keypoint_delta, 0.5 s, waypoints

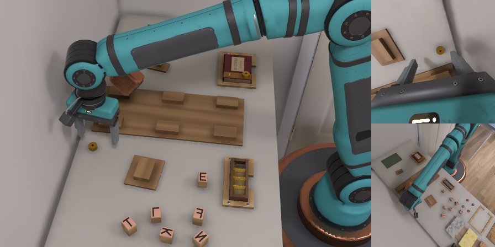R -196 849 746, 0 100 0, -96 0 28, 79. Camera 906, 2 73 68, 100 -2 0

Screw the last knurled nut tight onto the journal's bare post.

R500541499
